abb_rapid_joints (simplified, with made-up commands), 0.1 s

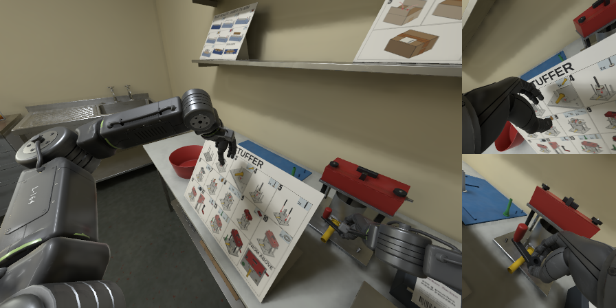R joints 99 44 -114 116 37 -58 104, 555 -114 142, 17 20 -96, 98 -11 15, 13, tips 14 26 104, 21 51 105, 6 51 105, -9 36 47, -18 35 43. L joints 116 68 -94 118 80 -80 51, 492 269 323, -1 0 -100, -100 0 1, 36, tips 13 -15 104, 20 -64 106, 5 -64 105, -8 -34 55, -18 -33 50. Torso joints 707. Base. Head 30 31. Camera 132 45 600, 74 43 -52, 50 -87 0
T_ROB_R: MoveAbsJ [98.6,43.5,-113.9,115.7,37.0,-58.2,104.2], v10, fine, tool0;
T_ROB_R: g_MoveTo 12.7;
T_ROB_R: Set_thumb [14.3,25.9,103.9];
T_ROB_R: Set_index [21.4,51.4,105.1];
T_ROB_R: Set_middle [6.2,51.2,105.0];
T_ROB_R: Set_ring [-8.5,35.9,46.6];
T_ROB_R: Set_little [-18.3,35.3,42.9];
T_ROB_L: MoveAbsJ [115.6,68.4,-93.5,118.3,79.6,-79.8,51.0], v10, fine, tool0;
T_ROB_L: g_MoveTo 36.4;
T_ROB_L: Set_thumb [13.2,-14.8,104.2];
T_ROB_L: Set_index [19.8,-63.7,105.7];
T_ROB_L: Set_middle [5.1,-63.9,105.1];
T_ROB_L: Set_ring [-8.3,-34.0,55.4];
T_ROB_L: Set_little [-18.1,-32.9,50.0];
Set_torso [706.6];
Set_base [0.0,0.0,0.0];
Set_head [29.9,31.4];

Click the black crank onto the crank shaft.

T_ROB_R: MoveAbsJ [90.0,41.5,-115.8,118.0,25.4,-63.5,115.0], v400, fine, tool0;
T_ROB_R: g_MoveTo 0.0;
T_ROB_R: Set_thumb [16.5,50.6,93.2];
T_ROB_R: Set_index [18.1,37.6,99.6];
T_ROB_R: Set_middle [4.9,38.4,99.2];
T_ROB_R: Set_ring [-9.0,35.4,47.0];
T_ROB_R: Set_little [-18.0,35.3,43.0];
T_ROB_L: MoveAbsJ [115.7,68.4,-93.5,118.2,79.7,-79.9,51.0], v10, fine, tool0;
T_ROB_L: g_MoveTo 36.5;
T_ROB_L: Set_thumb [12.9,-14.5,104.2];
T_ROB_L: Set_index [19.7,-63.8,105.2];
T_ROB_L: Set_middle [5.3,-64.1,105.0];
T_ROB_L: Set_ring [-8.4,-33.7,54.8];
T_ROB_L: Set_little [-17.9,-32.9,50.1];
Set_torso [705.8];
Set_base [-0.1,0.0,0.0];
Set_head [29.8,31.4];
